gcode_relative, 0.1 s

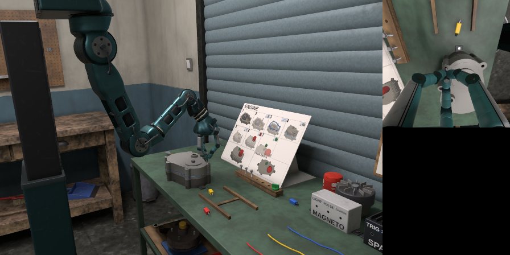R 471 21 118, 0 0 -100, -83 56 0, 1, tips 0 -9 152, 8 5 152, -8 4 152. Base. Camera -109 -996 520, 44 87 -24, 89 -46 -5

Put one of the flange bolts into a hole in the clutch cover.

G91 G1 X0.0 Y0.0 Z0.0 A0.0 B0.0 C0.0 S0.0
